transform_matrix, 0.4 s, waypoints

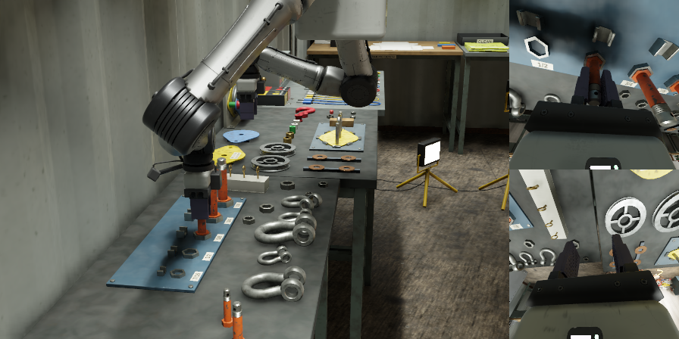R 260 -363 190, 0 0 -100, 0 -100 0, 54. L 300 116 71, 0 0 -100, 5 -100 0, 19. Base. Camera -12 1426 597, 14 -94 -31, -99 -14 -2
right matrix: 1.000 -0.001 -0.005 0.260 -0.001 -1.000 -0.001 -0.363 -0.005 0.001 -1.000 0.190; gripper: 0.054
left matrix: 0.999 0.048 -0.004 0.300 0.048 -0.999 -0.002 0.116 -0.004 0.002 -1.000 0.071; gripper: 0.019
base: 0.000 0.000 0.000

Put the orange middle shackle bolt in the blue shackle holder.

left matrix: 0.999 0.048 -0.003 0.301 0.048 -0.999 -0.002 0.116 -0.003 0.002 -1.000 0.070; gripper: 0.040
